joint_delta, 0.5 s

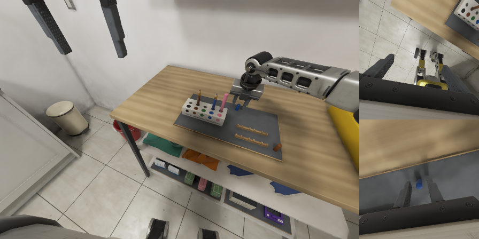R joints 86 25 -95 62 -100 76 -125, 610 -187 41, 20 -6 -98, -28 -96 0, 36. L joints 140 50 -104 104 -53 106 -124, 355 220 339, 0 0 -100, 0 -100 0, 110. Torso joints 407. Base. Camera 119 12 421, 68 11 -73, 16 -99 0

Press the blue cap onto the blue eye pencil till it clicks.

R495500499501497494498464 B500500500
